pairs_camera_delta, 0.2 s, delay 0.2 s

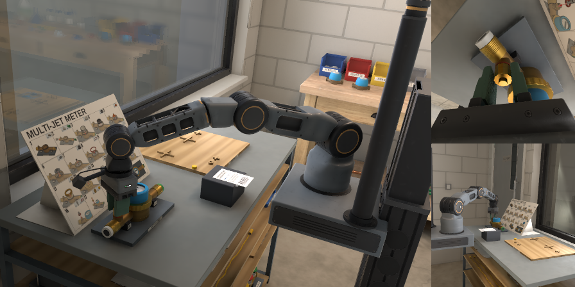R -255 168 1114, -10 92 39, -65 -35 68, 25. Base. Camera 694, 10 -92 -38

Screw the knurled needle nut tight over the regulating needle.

position x=-1 y=+0 z=+0 rotation rx=-3.5 ry=+33.6 rz=+14.0 grip=-12 | base forward=+0 left=+0 turn_left=+0.0
